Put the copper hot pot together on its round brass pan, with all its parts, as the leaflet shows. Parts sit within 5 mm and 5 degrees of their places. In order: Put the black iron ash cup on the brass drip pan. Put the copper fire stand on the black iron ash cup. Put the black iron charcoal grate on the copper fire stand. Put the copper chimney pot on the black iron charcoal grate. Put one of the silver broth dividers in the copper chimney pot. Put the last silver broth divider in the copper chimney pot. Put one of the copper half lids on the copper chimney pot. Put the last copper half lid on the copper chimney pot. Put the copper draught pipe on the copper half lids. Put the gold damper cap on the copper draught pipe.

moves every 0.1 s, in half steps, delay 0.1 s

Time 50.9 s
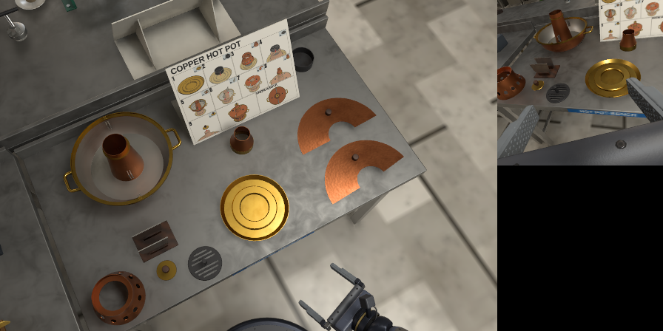C568 R554791286435542564569495573110e537710221

hold
B501498501
B504493503
B509485505
B513478508
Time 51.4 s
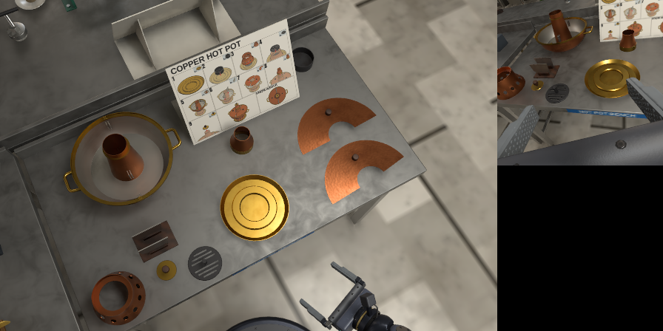C568 R556791288435542563568495573110e540710223

B517471511
B521465513
B525459515
B528455517
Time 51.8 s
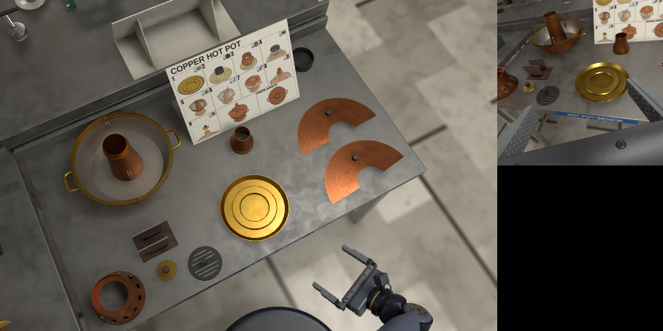C568 R566791301433542561565495576110e552710235

B530451518
B532447520
B534444521
B536441522
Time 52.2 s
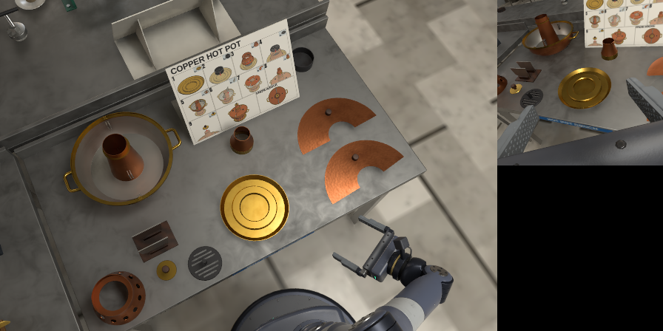C568 R580791321429542557560495579110e570710255

B536441522
B536441522
B536442522
B535443522
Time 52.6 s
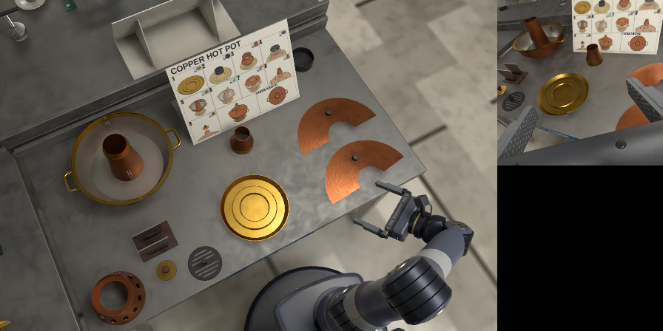C568 R594791345425542552555495583110e588710278

B533446520
B530450518
B528453518
B525459516
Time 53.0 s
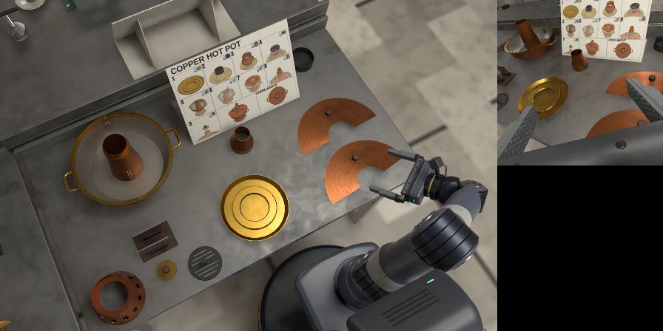C568 R605791367422542547550495587110e603710299

B521465513
B517471510
B513477508
B509485506
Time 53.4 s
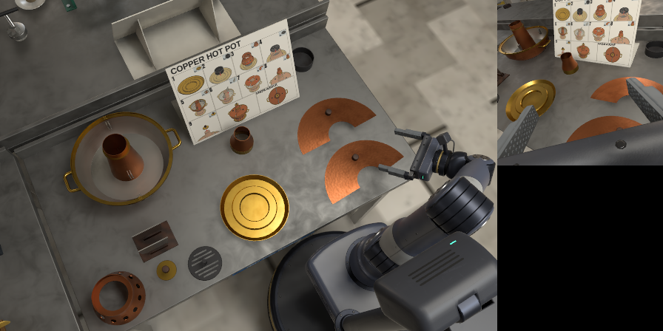C568 R610791379421542544547495588110e611710312

B505492503
hold
hold
hold
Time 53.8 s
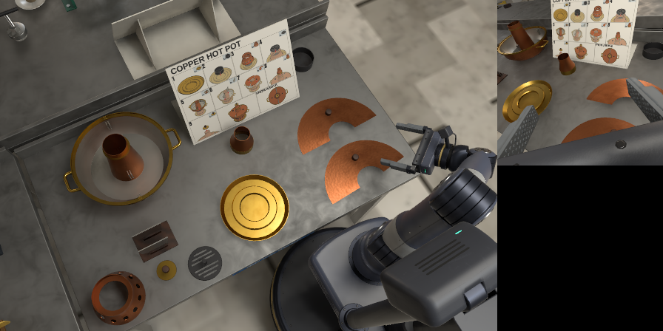C568 R611791381420542544546495588110e612710314

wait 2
R500500502
R499502508
R495508521498500498500
R492514536497500496500
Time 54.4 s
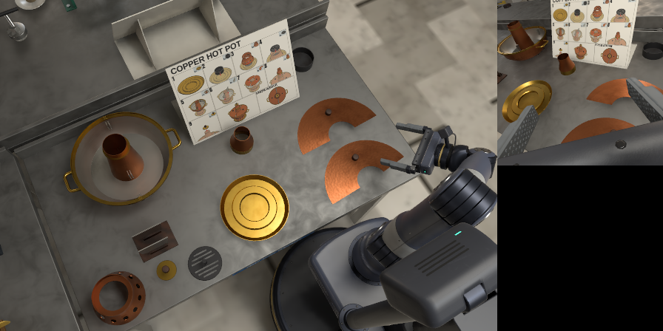C568 R611792382421542544547495588110e613710315

R487520557495502493500
R484526576492502491500
R481532590492502491500
R478538599492504489500
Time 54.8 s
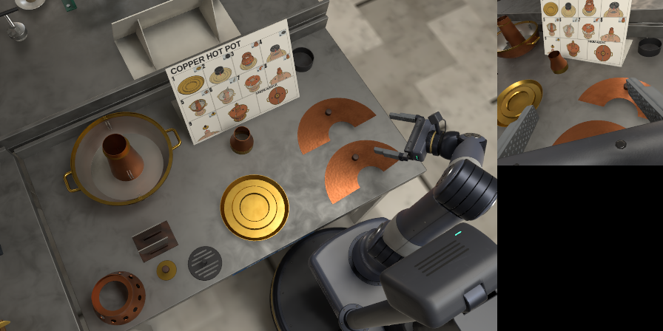C568 R608796394423547542547497588110e617710321

R477538605492504489500
R477538603492504489500
R475540606492506489500
R473540606494508489500
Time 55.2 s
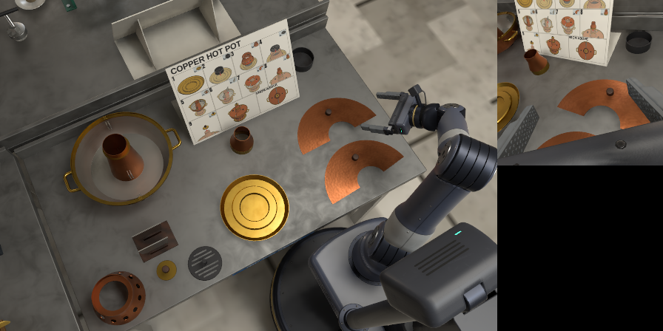C568 R603805419428557540548499587110e621716341

R473540604494508489500
R473542602492508489500
R473542602492508489500
R473542602494508489500
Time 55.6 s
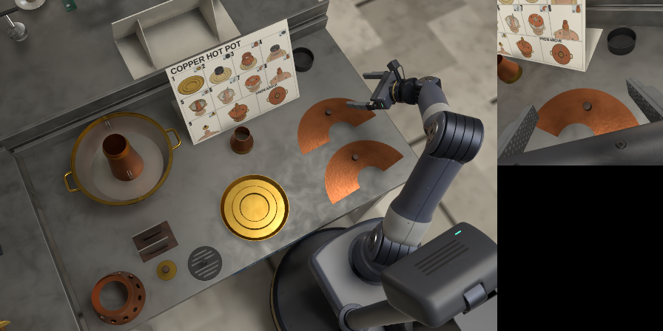C568 R597813440434564540552501585110e620722354

R473544602494510489500
R472544600494510489500
R470546600494512489500
R468546599496512489500
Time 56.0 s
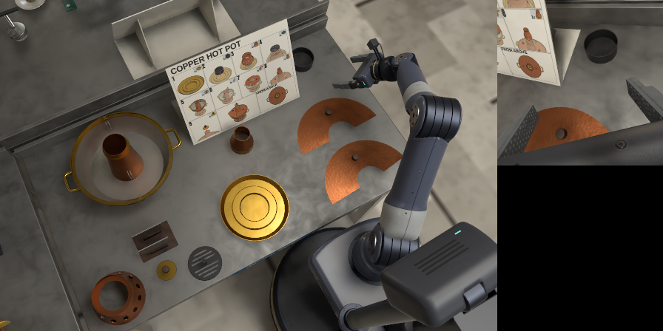C568 R590824465443572540558501581110e615736375

R466548597496512489500
R464546589496512490500
R461544569497510492500
R457540548495506493500
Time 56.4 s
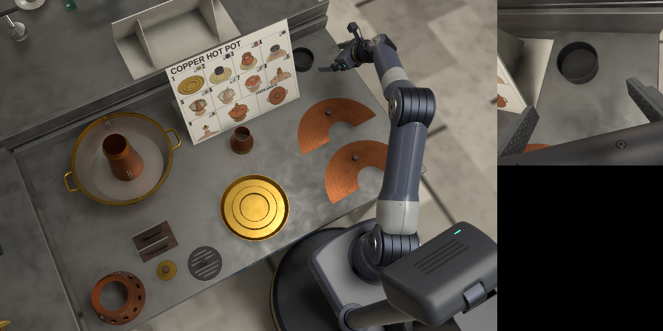C568 R583834483451577541564500577110e610749385

R462532527495504495500
R469524509497502496500
R482514501
R492506499498500498500
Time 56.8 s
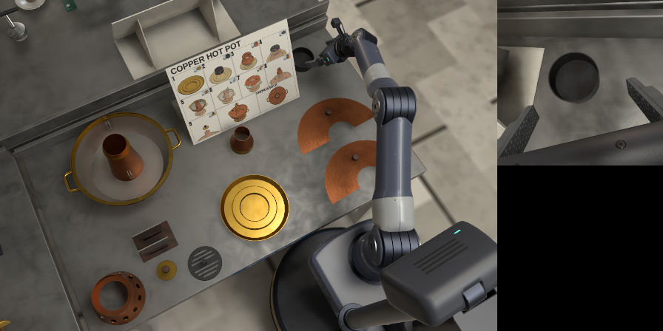C568 R574842491455581539566501575110e604759392

R498502498
hold
hold
hold
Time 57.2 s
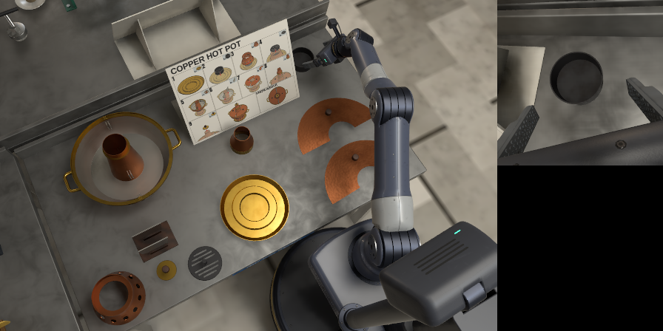C568 R574843491456581538566501575110e604760392

hold
hold
R502496498
hold
R502496498
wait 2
R500498500
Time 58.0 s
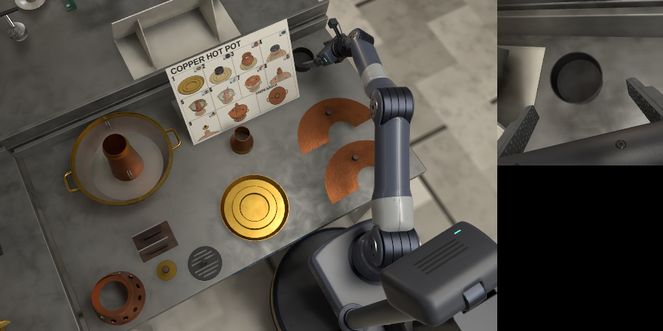C568 R574842490456581538566501575110e604759392

R498498502502498502500
R497496509504496501500
R495494517505494503500
R483492519505490505500
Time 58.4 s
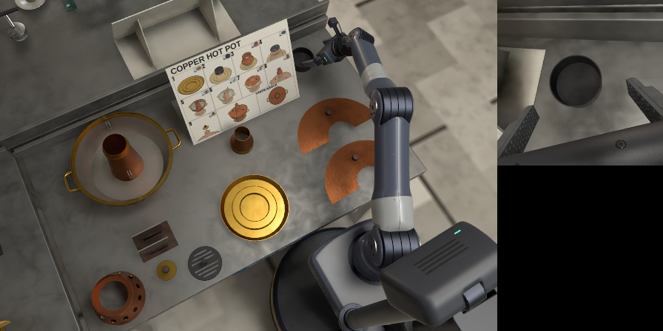C568 R573842492454580539565500576110e604760392

R474494516505488507500
R471494509505488505500
R478496502503490504500
R486496498
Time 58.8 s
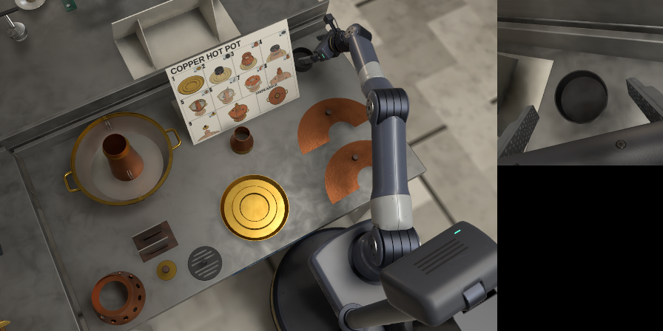C568 R568841495447577537557500582110e603766395

R493500497500498502500
hold
hold
hold
R498504500
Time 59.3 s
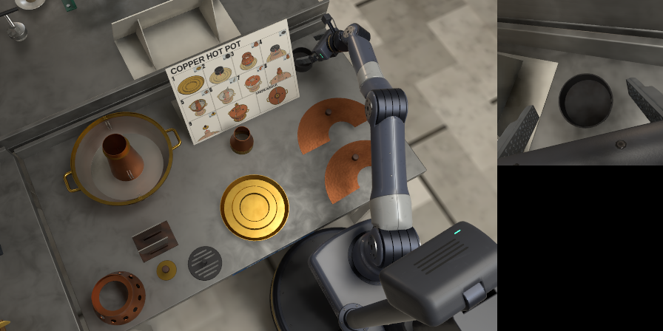C568 R567841495447576536556500583110e603767395

R496512503
R490526504
R485538507
R487546506
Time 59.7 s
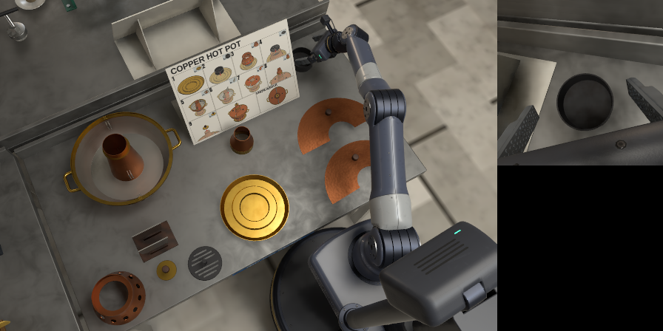C568 R565845496447576536556500583110e602772397

R494544503
R498538500
R500532500
R500520500
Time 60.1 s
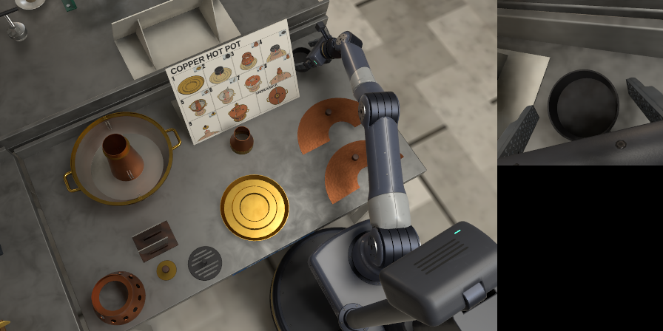C568 R564854497447576536556500583110e601777398

R500510498
hold
hold
R502498498500500502460
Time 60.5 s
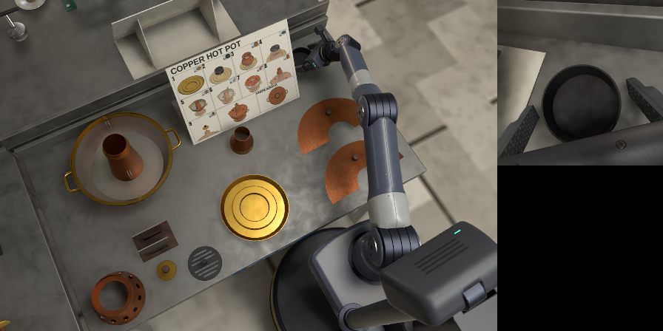C568 R563857497447576536556500583110e601779399

R502498498500500502460
R502498500500500500460
R500498500500500500460
R500498498500500500460
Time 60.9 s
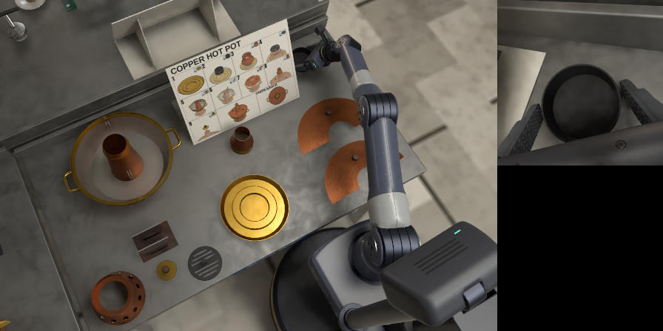C568 R564857497446576536556501583091e601779399

R500498498500500500490
R500498498500500500490
R500498498500500500490
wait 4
R502496498
R502492498
R504482499
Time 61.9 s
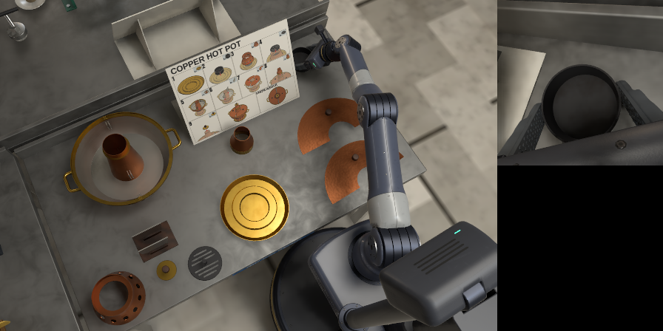C568 R564857497446576536557501582087e601779399

R509470503502502500500
R523466504
R540464499502502502500
R552464485
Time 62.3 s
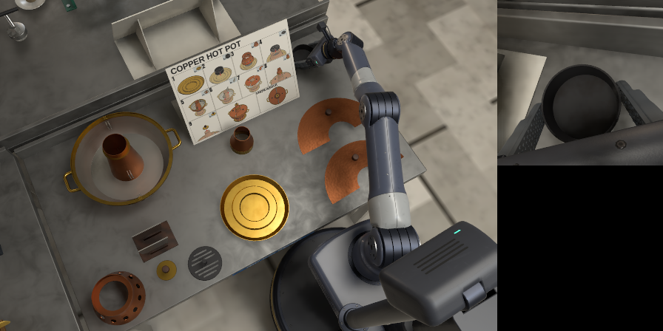C568 R567852498447576537557500582087e604774398

R553464465500498500500
R549466439498494498500
R543464418498490498500
R537466405498490500500
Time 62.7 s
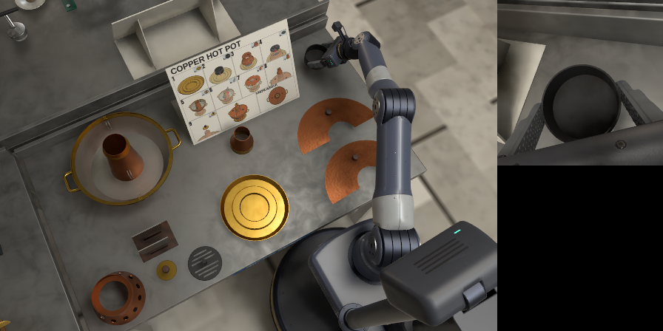C568 R578845488446576536555500583087e610758391

R529468398498488500500
R516472392500488500500
R502476390500488500500
R486484391498488500500
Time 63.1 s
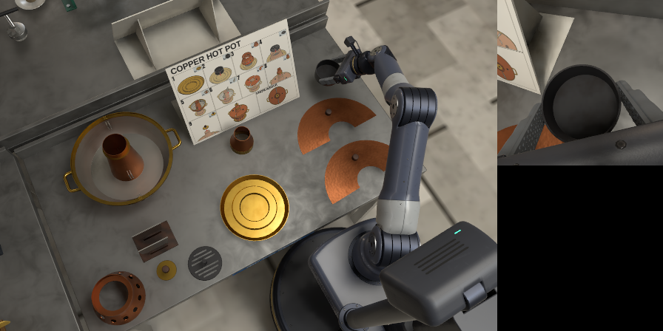C568 R583839466443576532549500587087e612741379

R472490393498486500500
R458496394500486500500
R448502399500486500500
R445504402498486500500
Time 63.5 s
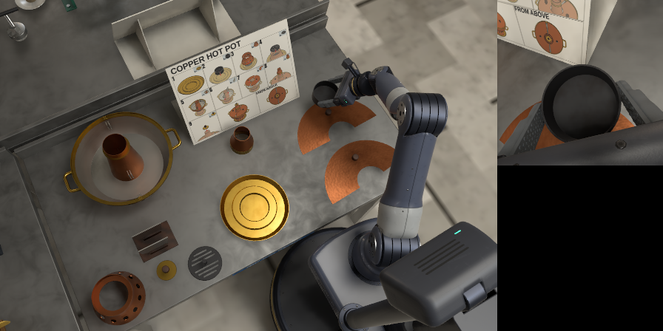C568 R577837446441576527542500591087e610733371

R445506402498488500500
R443506402500488500500
R443506404500486502500
R446506406500486502500
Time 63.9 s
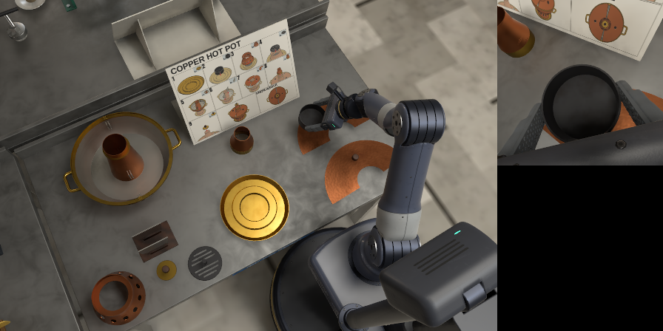C568 R563840422439576521532500595087e603725362

R445506404500488500500
R445504404498488500500
R445504404498486500500
R448506405500486500500
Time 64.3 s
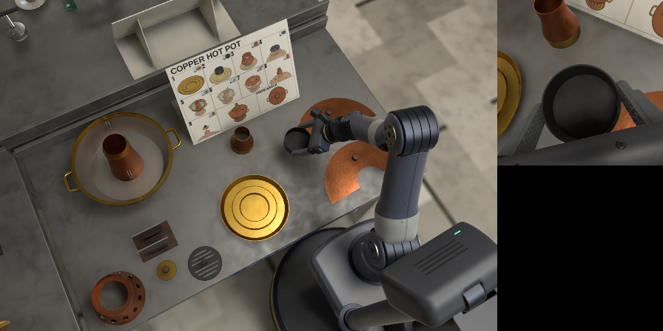C568 R550841401437576514523500597087e596722354

R447506403500486500500
R447506403500486502500
R447506403498486502500
R448510405498484500500
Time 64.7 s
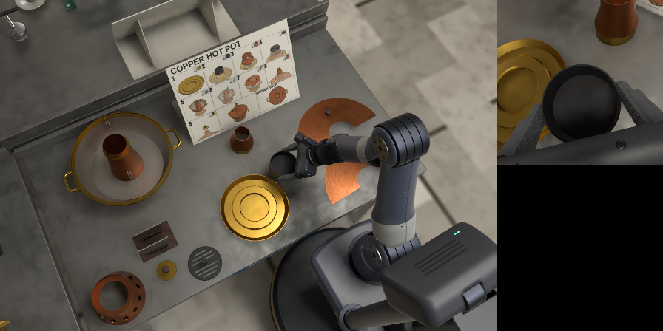C568 R537843380436576508512500599087e588720348

R450514407500484500500
R455522414500484502500
R461526427500486502500
R471524448498488500500
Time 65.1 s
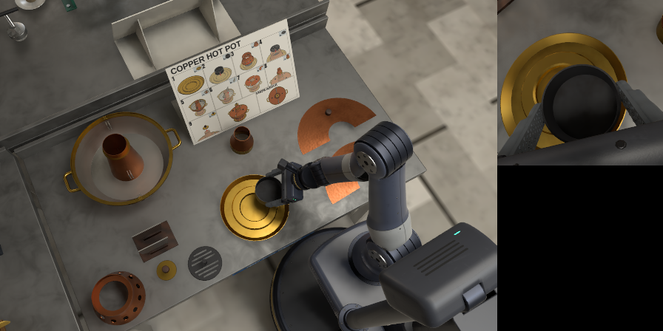C568 R526848361435576501501500600087e577722345

R482518465498492500500
R491510481
R496504490500498500500
hold
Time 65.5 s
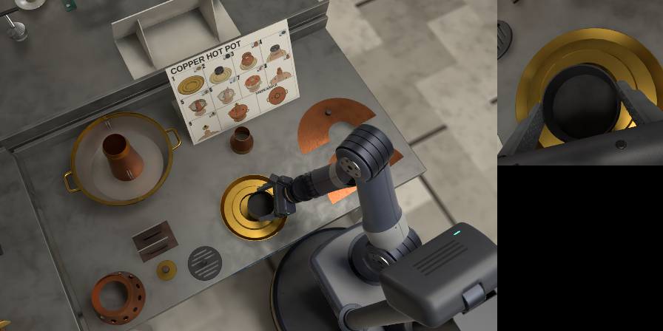C568 R522852355435576497496500600087e572724345

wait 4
R502498502
hold
hold
R502498500
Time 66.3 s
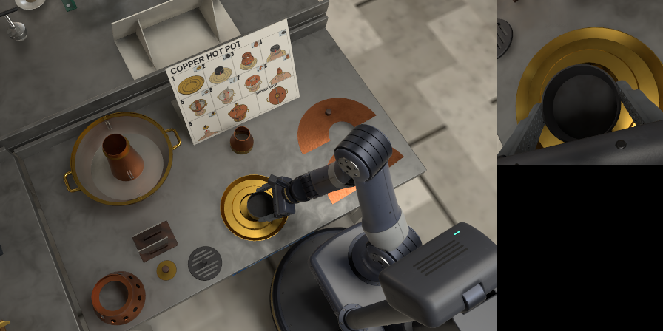C568 R522852354436577497496500600087e572724345

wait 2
R500498500
R496500501
R492500501
R492500503500500502500
R492500503
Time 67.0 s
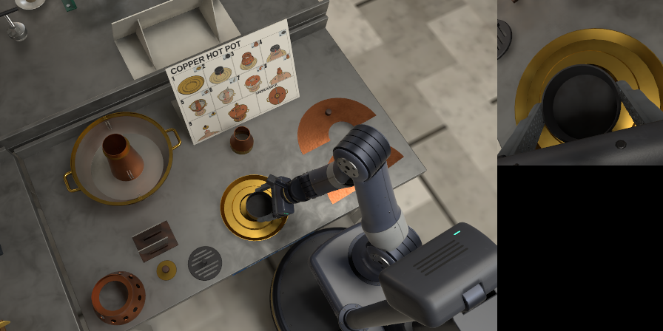C568 R521852355436576497495500600087e571725345

R492500503
R492500501
R492500501
R494502501
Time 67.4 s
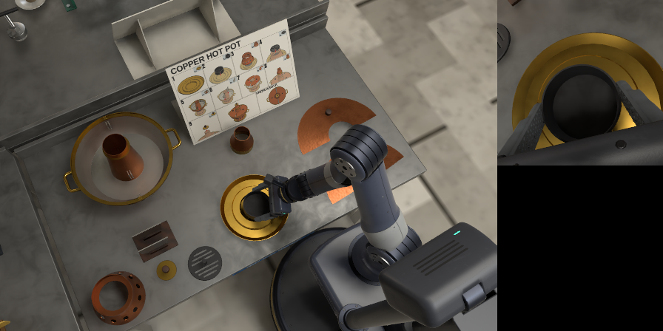C568 R519853355435576497496500600087e569726345

R498504500
R500506500
R500508500
R502508500
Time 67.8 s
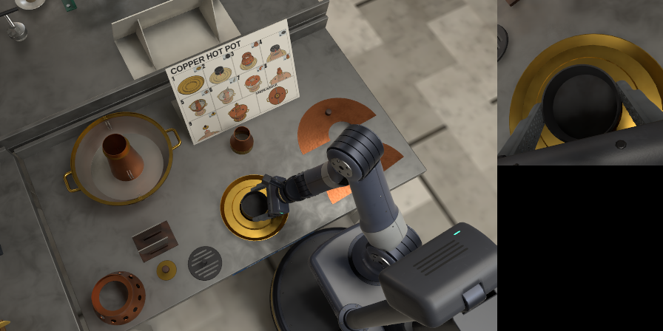C568 R518855355435576497496500600087e568728347

R502508500
R502506500
R502506500
hold
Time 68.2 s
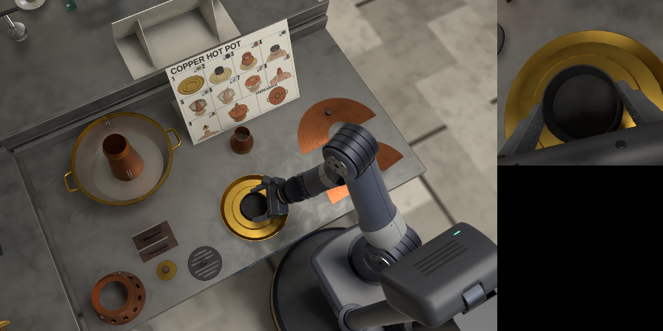C568 R517856356435576497496500600087e566729348

hold
hold
R502498500500500500517
hold
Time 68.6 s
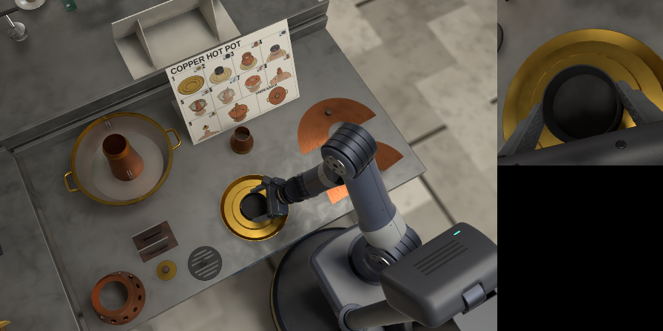C568 R518857356435576497496500600088e566729348

hold
hold
hold
hold
R502492500
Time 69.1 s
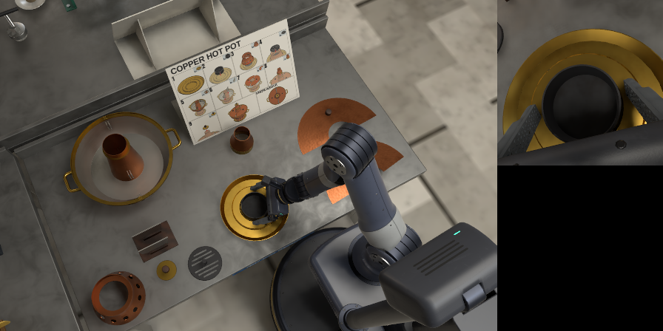C568 R518857356435576497496500600104e566729348

R502482500
R502464500
R502452500
R502460500
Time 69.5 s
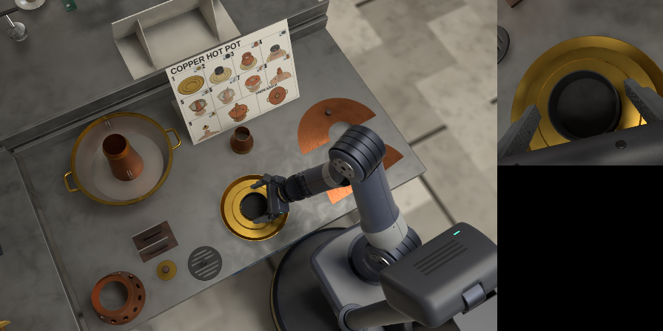C568 R518850355435576497496500600104e572724343

R500478500
R500490500
hold
hold
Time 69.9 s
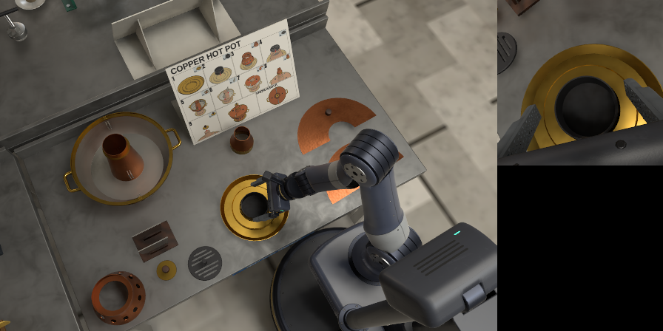C568 R518847355435576497496500600104e574722341

hold
R502494500
R502484500e500486500
R502468500e496470503
R500456500e500458502
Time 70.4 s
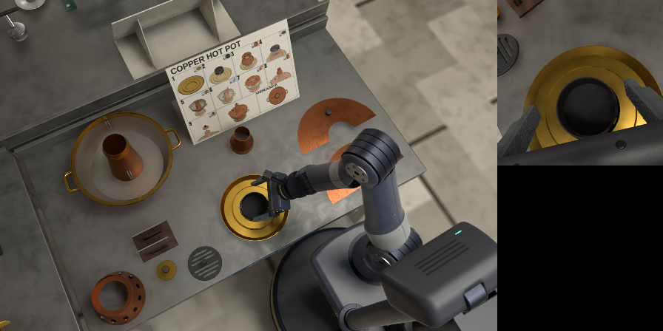C568 R518845355435576497496500600104e574721341

R500446500e509452494
R502448500e509454494
R502452500e504456497
R502458502e500460502
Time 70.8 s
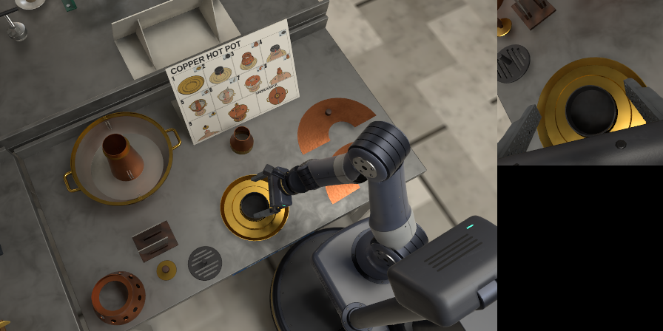C568 R518832355435576497495500600104e576708340

R500460502e498460502
R502460500e498460502
R502462498e496462503
R502470500e490468510
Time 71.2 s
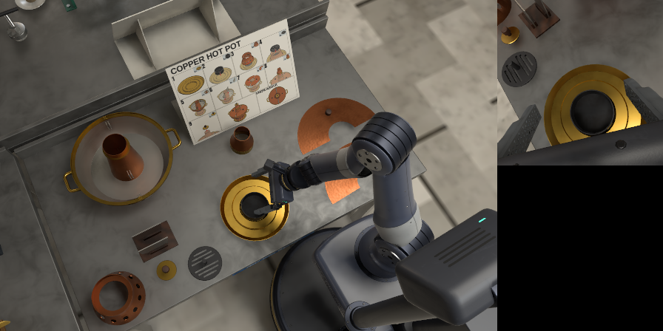C568 R518824355435576497496500600104e575699340

Re490484510
hold
R502498500
hold
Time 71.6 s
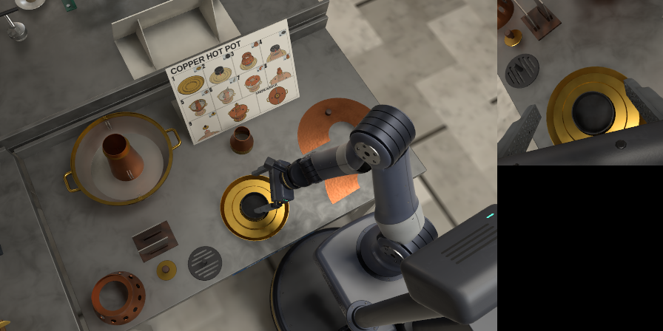C568 R518822356435576497496500600104e574697341

hold
hold
B499507500
B496521499
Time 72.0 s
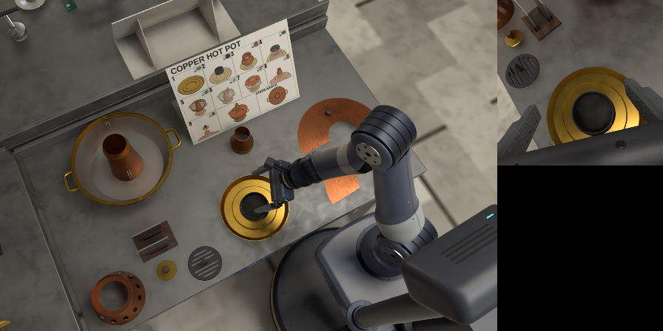C568 R518822355435576497495500600104e574697341

R497500496 B493536498
B491547498
B490552498
B489552498
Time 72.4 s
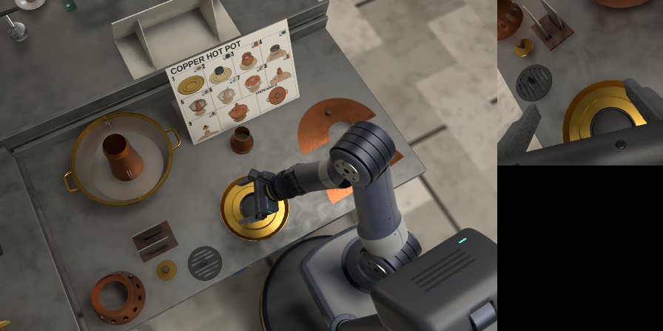C568 R504822345435576497496500600104e563697332

B490547498
B493536498
B496522499
hold
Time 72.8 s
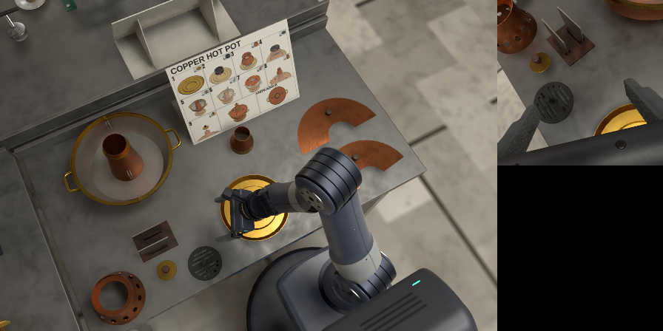C568 R489822334435576498497500600104e546697319

hold
hold
hold
R498500498
